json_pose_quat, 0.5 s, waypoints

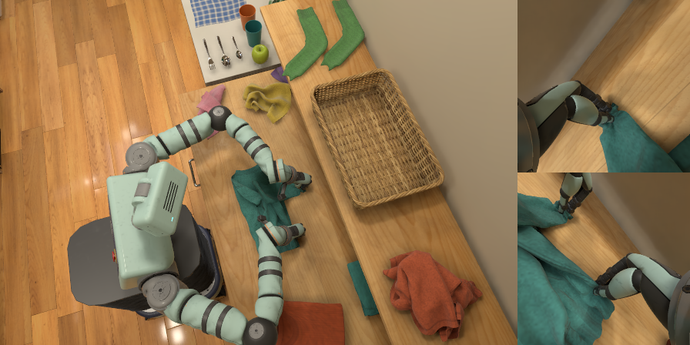R 575 -133 828, 0 0 -100, 100 7 0, 0, tips 12 32 105, 19 42 105, 1 41 105. L 661 32 814, 0 -1 -100, -100 7 0, 0, tips 11 -33 105, 19 -42 106, 5 -44 105. Base. Camera 414 -392 2130, 8 37 -93, 96 -28 -4
{"right": {"position": [0.575, -0.133, 0.828], "rotation": [0.001, -0.682, -0.732, -0.002], "gripper": 0.000, "thumb": [0.012, 0.032, 0.105], "index": [0.019, 0.042, 0.105], "middle": [0.001, 0.041, 0.105]}, "left": {"position": [0.661, 0.032, 0.814], "rotation": [0.005, 0.682, -0.731, 0.003], "gripper": 0.000, "thumb": [0.011, -0.033, 0.105], "index": [0.019, -0.042, 0.106], "middle": [0.005, -0.044, 0.105]}, "base": [0.000, 0.000, 0.000]}

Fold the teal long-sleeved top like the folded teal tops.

{"right": {"position": [0.597, -0.132, 0.841], "rotation": [0.001, -0.682, -0.732, -0.001], "thumb": [0.015, 0.055, 0.096], "index": [0.016, 0.028, 0.099], "middle": [0.004, 0.034, 0.102]}, "left": {"position": [0.661, 0.032, 0.812], "thumb": [0.015, -0.057, 0.096], "index": [0.016, -0.027, 0.099], "middle": [0.004, -0.037, 0.102]}}
